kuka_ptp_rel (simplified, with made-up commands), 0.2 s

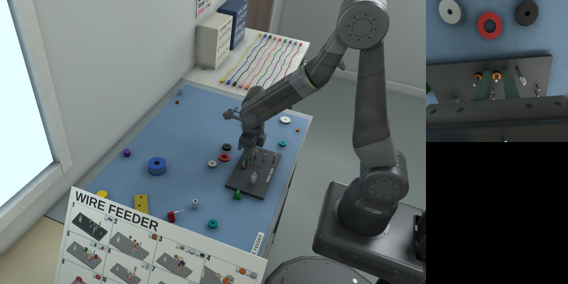R joints -5 31 108 1 41 4, 445 -33 886, 0 1 -100, 1 -100 -1, 20. Torso joints 440. Base. Camera 253 843 1688, 26 -72 -64, -92 -39 7

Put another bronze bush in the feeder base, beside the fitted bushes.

PTP_REL {A1 -0.09, A2 -1.05, A3 -0.29, A4 -0.01, A5 1.33, A6 0.11}
GRIP(27.0)
